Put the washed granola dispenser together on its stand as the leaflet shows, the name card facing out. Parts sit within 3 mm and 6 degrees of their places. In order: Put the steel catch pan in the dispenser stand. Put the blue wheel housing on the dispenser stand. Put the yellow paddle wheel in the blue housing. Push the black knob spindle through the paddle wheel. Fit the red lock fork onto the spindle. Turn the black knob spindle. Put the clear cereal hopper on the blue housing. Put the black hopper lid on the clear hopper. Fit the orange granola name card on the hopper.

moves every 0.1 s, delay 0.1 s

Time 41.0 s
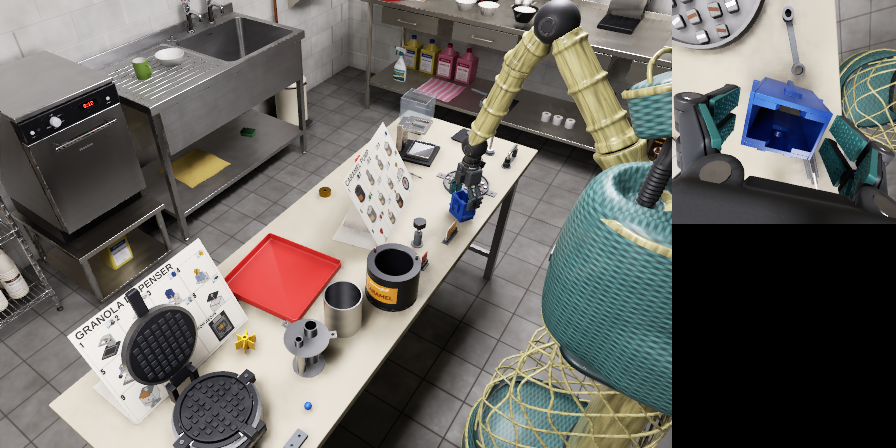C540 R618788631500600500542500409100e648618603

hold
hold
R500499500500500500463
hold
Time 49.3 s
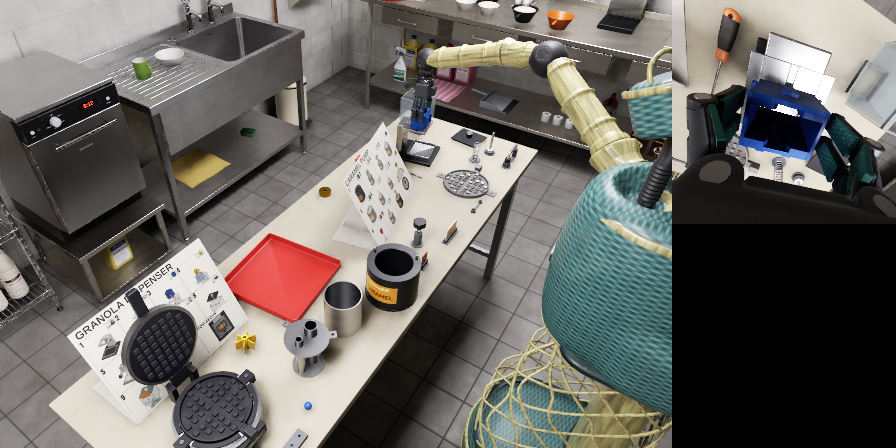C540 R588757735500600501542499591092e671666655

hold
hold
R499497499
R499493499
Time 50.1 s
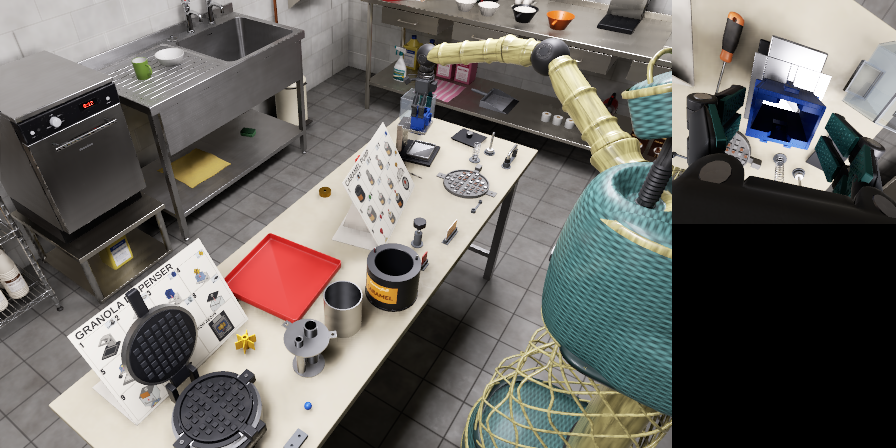C540 R587753735500600501542499591092e672664654

R489468491500511501460
R483466487500515503460
R477467482500520504460
R472469479499525504469
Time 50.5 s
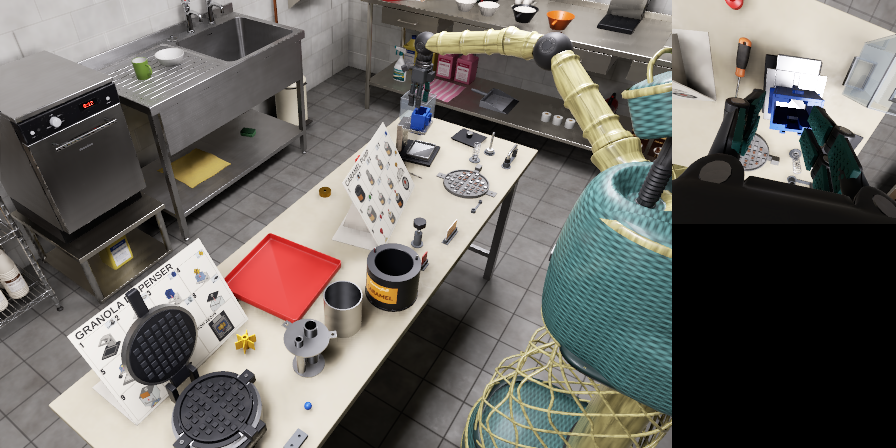C540 R582738731497600501559501581045e671658651

R469474477499526503500
R466478475498525504500
R469483477498521504500
R475486480499517503500e488492490
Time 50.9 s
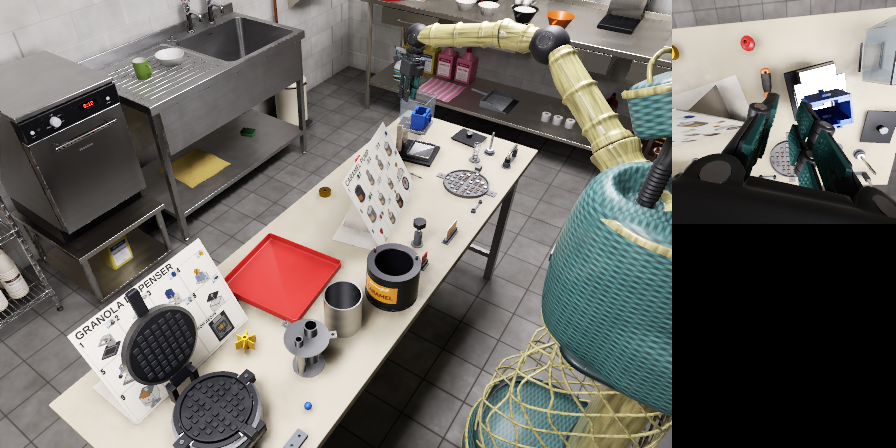C540 R568727721491600502584507553024e665650644

R481490485499512502500
R487494490499507501500
R493497495
hold
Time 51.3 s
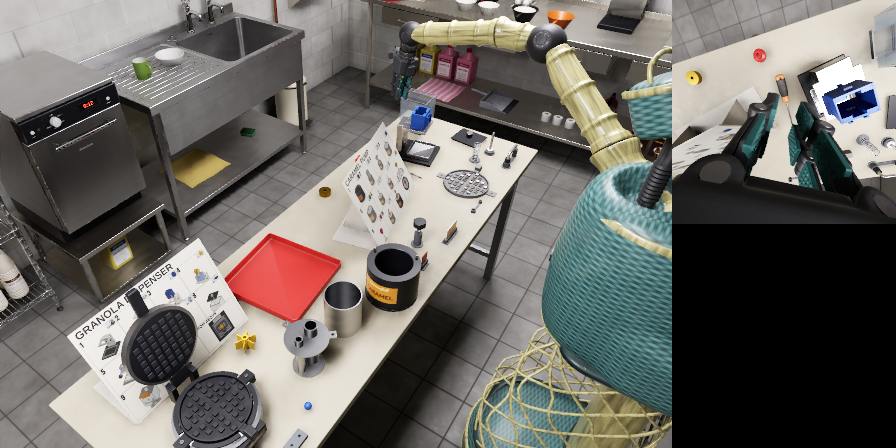C540 R561724715489599502592509539024e660647640

hold
hold
hold
R500499499
B498500506
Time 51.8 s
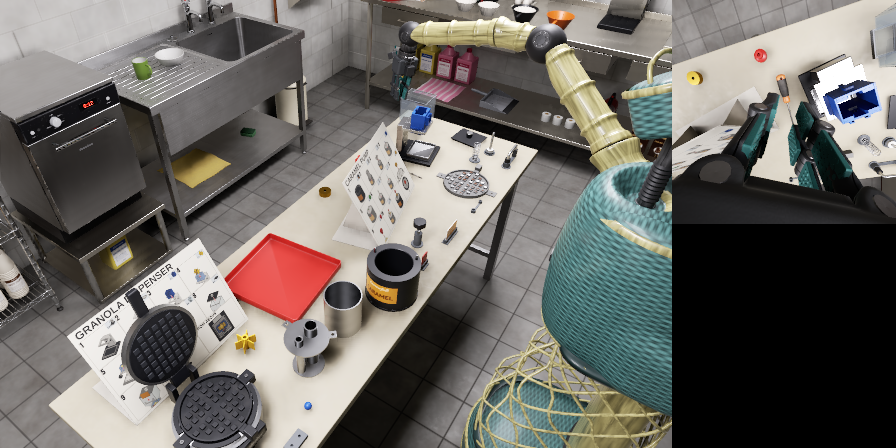C540 R561724715489599502591509539024e660647640

B495500518
B491500531
R497499496 B487500543
B484499554
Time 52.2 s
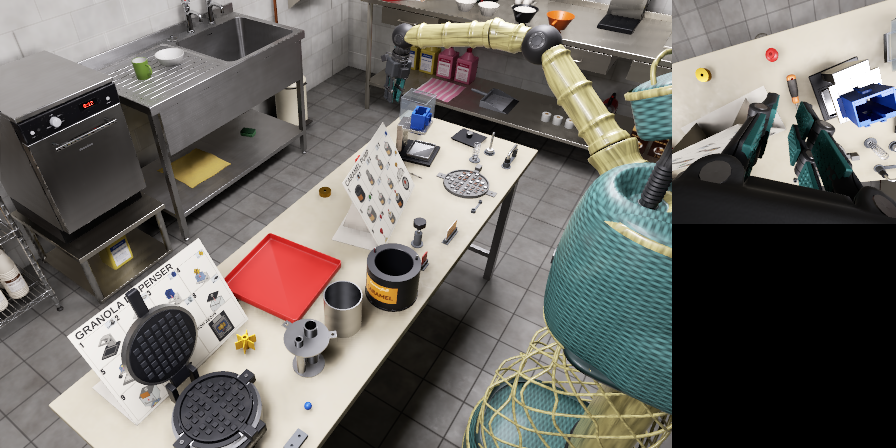C540 R552724708489599501589509544024e654647637

R499498497 B482499562
R498499498 B480499569
B478498574
B477498578
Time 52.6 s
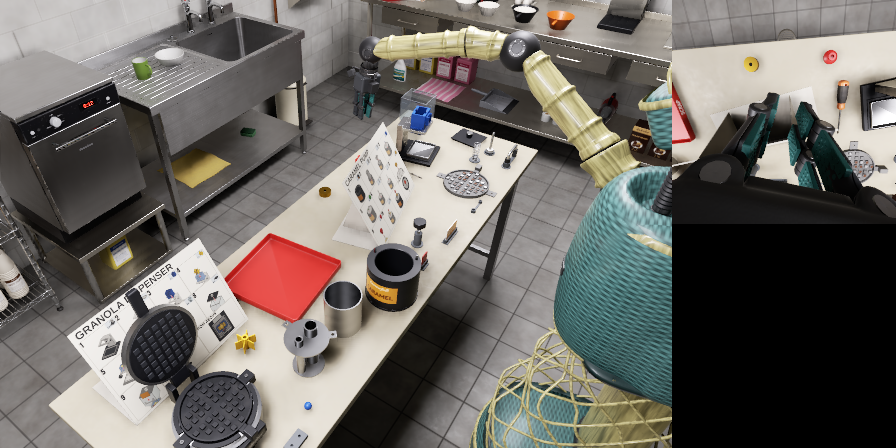C540 R520724674489599499580509559024e633647624

B478498576
B478498573
B479499569
B481499562
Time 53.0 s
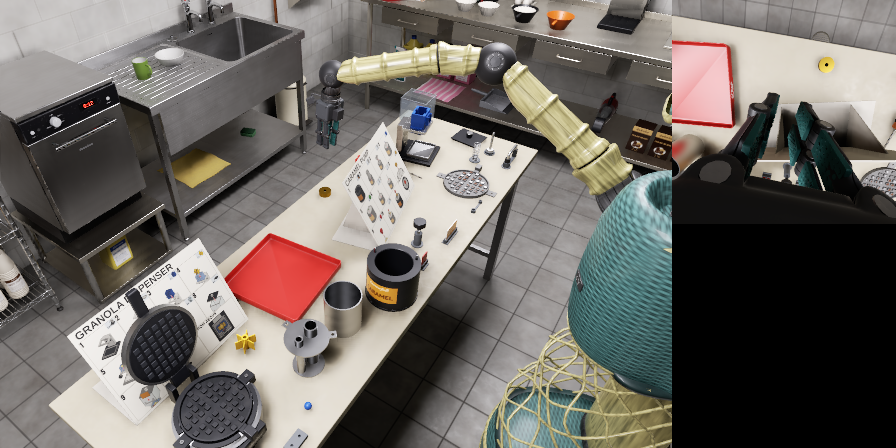C540 R489724624490599497564509576024e611647602

B484499554
B487499545
R501500501 B491499532
R501500502 B495500519
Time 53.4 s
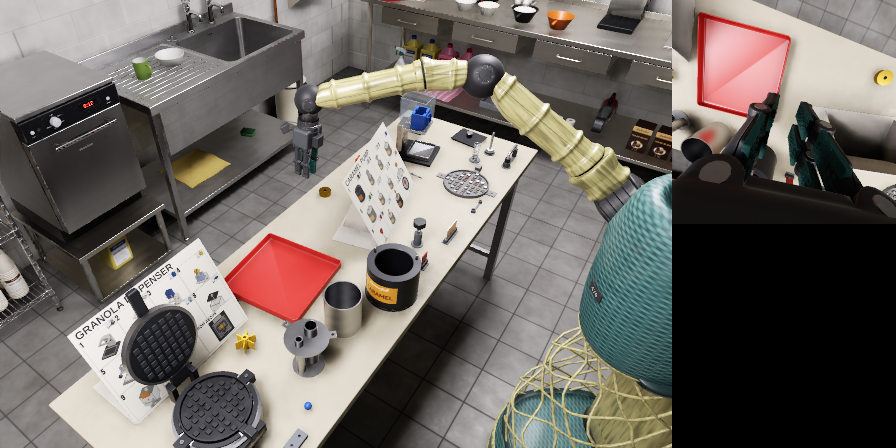C540 R475724585490599496551509586024e599647583

R501499503
R501500503
hold
hold
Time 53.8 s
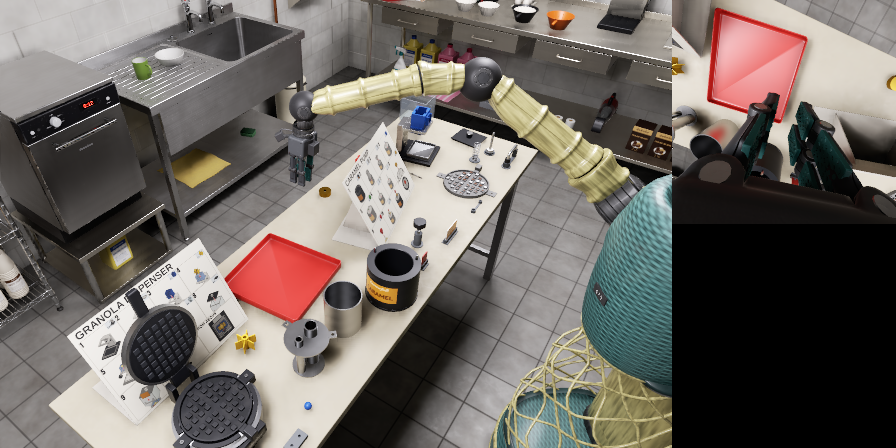C540 R473724578490599495548509587024e597647580

hold
hold
hold
R499504494500502500500
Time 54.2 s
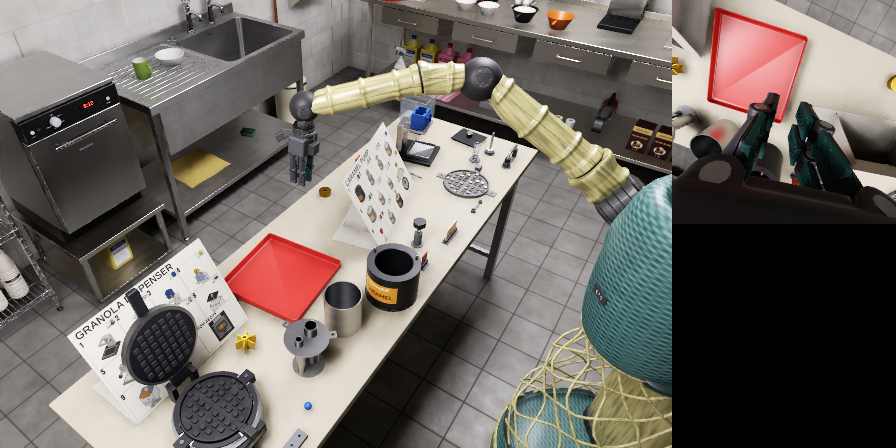C540 R473724578490599495548509587024e597647580

R496508486499504500500
R493515476498509501500
R491521468497515501500
R489526460496521501500
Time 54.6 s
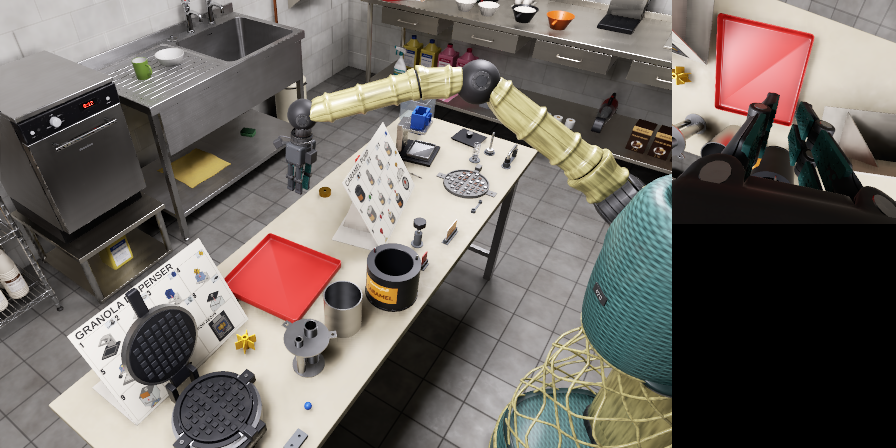C540 R471729571489599494557511582024e596648577

R487528456495525502500
R487528456494528502500
R489527458493529502500e489505477
R489525460492530501500
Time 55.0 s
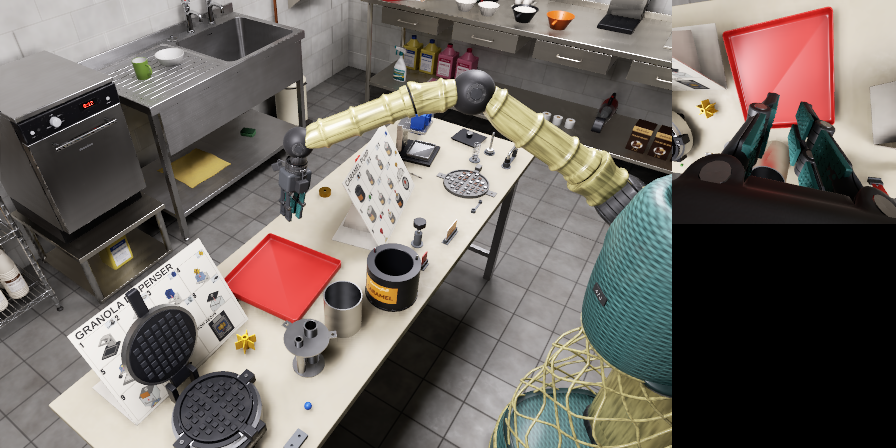C540 R466741553484598491583518553024e590649566

R489524463492530501500
R489524464492529501500
R490524463491529501500
R490523464490529501500
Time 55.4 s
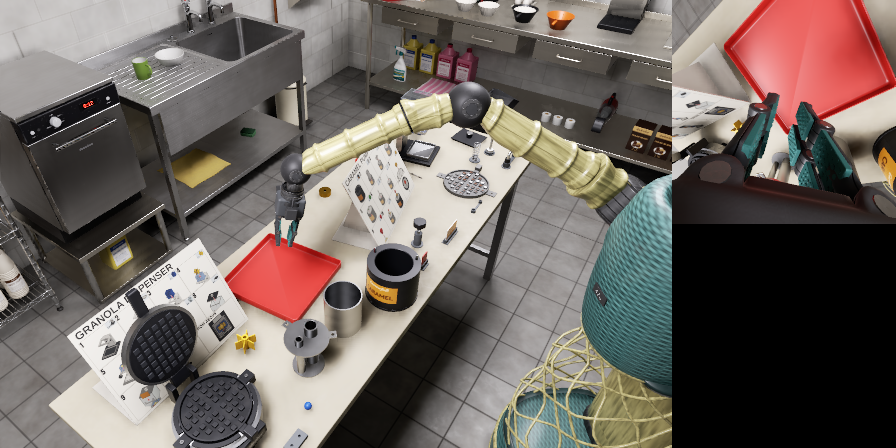C540 R461752537478597488597523510024e586652555

R490524464490530500500
R489524464490529500500
R489524462489528500500e490514476
R489526461489529499500
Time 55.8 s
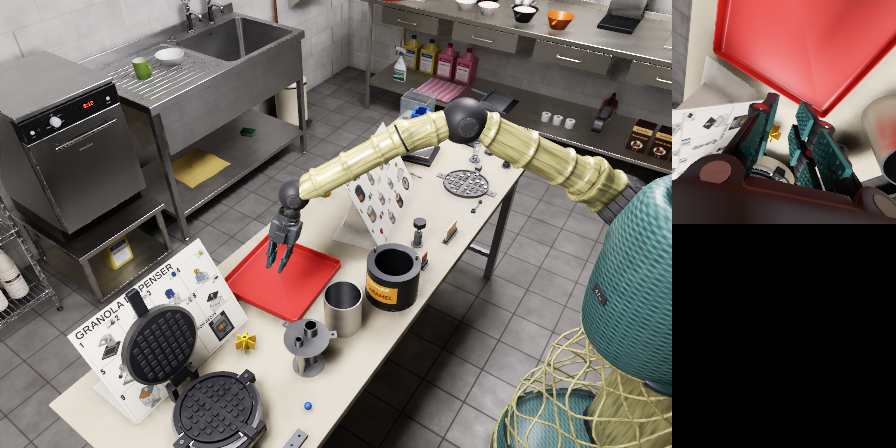C540 R456762521472595484591521464024e581657543

R488526461488528499500
R488529457488527499500
R487528457489525499500
R488527459491521499500
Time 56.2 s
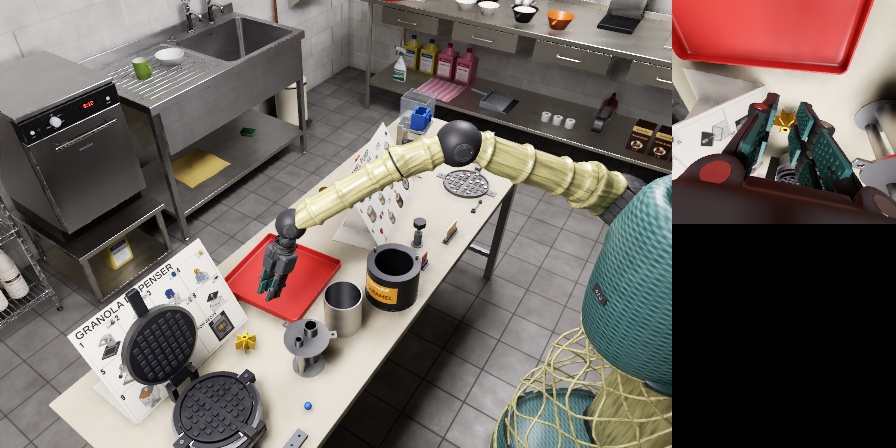C540 R451774503467592481568509428024e577666530

R490523465492517499500
R493517475495511500500
R495511484497506501500
R498505491
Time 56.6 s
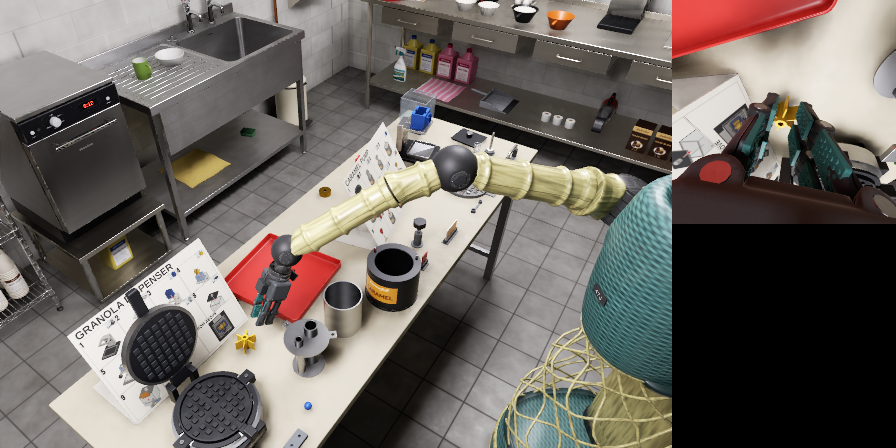C540 R447783490464591479551501414024e574676518

hold
hold
hold
R499502500
